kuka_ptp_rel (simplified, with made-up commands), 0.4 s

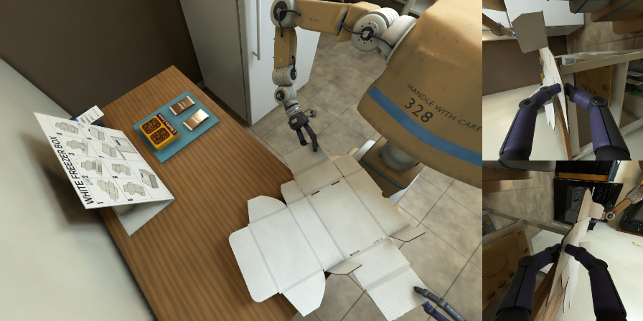R joints 19 86 -80 119 4 30 26, 230 -237 836, 27 89 -37, -1 39 92, 0, tips 0 -6 146, 0 10 146. L joints 67 48 -98 57 -46 72 10, 386 255 841, -10 -94 -32, 9 31 -95, 0, tips 0 7 146, 0 -8 147. Torso joints 467. Base. Camera 667 -76 1574, -25 -38 -89, -73 67 -8

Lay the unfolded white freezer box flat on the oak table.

R: PTP_REL {A1 6.66, A2 -1.64, A3 5.41, A4 -4.06, A5 -11.53, A6 3.56, A7 6.11}
L: PTP_REL {A1 -7.52, A2 5.71, A3 11.47, A4 7.61, A5 -1.13, A6 -6.90, A7 4.56}
